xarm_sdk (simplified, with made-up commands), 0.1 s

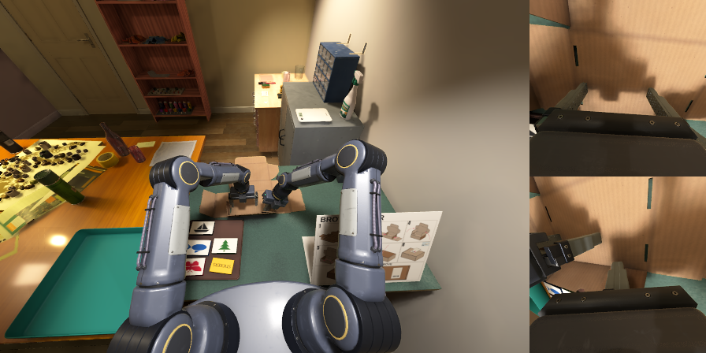R 509 -63 29, 1 42 -91, -2 -91 -42, 0. L 560 42 15, 0 0 -100, -2 -100 0, 109. Base. Head -6 48. Camera 50 -8 781, 67 -7 -74, -10 -99 0
right.set_servo_cartesian([508.6, -63.4, 29.0, -155.1, -0.1, -1.6])
right.set_gripper_position(0)
left.set_servo_cartesian([560.1, 42.0, 14.8, -180.0, 0.1, -1.4])
left.set_gripper_position(846)
base.move(0.0, 0.0, 0.0)
head.move(-6.0, 47.9)

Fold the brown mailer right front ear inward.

right.set_servo_cartesian([509.1, -64.0, 28.1, -155.1, 0.0, -1.6])
left.set_servo_cartesian([560.9, 41.8, 7.3, -180.1, 0.0, -1.4])
head.move(-5.8, 47.9)
